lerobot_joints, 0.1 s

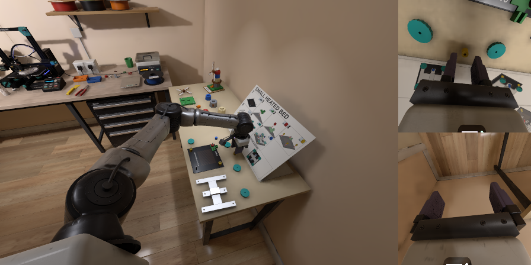R joints 69 38 -78 134 77 -100 92, 351 -121 938, 0 0 -100, -1 100 0, 94. L joints 60 65 -70 84 79 -81 15, 519 497 852, 0 0 -100, 4 100 0, 32. Torso joints 390. Base. Head 73 45. Camera 184 78 1462, 21 68 -70, 96 -29 0
{"right_j1.pos": 68.5, "right_j2.pos": 38.4, "right_j3.pos": -78.0, "right_j4.pos": 133.7, "right_j5.pos": 76.5, "right_j6.pos": -100.5, "right_j7.pos": 91.7, "right_grip.pos": 100, "left_j1.pos": 59.6, "left_j2.pos": 65.2, "left_j3.pos": -70.1, "left_j4.pos": 83.5, "left_j5.pos": 78.6, "left_j6.pos": -81.0, "left_j7.pos": 15.0, "left_grip.pos": 34, "t1.pos": 390.0, "forward.pos": 0.0, "left.pos": 0.0, "turn_left.pos": 0.0, "pan.pos": 72.9, "tilt.pos": 44.7}

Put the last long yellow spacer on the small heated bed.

{"right_j1.pos": 68.5, "right_j2.pos": 38.4, "right_j3.pos": -77.9, "right_j4.pos": 133.7, "right_j5.pos": 76.6, "right_j6.pos": -100.5, "right_j7.pos": 91.7, "right_grip.pos": 100, "left_j1.pos": 58.7, "left_j2.pos": 64.7, "left_j3.pos": -70.3, "left_j4.pos": 82.9, "left_j5.pos": 78.0, "left_j6.pos": -79.8, "left_j7.pos": 14.9, "left_grip.pos": 34, "t1.pos": 390.0, "forward.pos": -0.1, "left.pos": 0.0, "turn_left.pos": 0.0, "pan.pos": 72.8, "tilt.pos": 44.7}
